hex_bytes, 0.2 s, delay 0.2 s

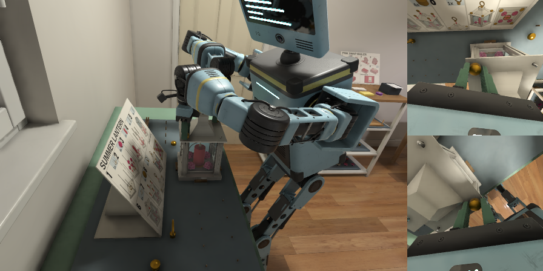R 88 440 885, 0 100 0, 32 0 95, 25. L -27 440 742, 0 100 0, 16 0 99, 25. Base. Camera 1514, 4 51 86, 100 -8 0

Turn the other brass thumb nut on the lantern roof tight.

8008008007FA808D45DE4800800800801803D35DDC800800800
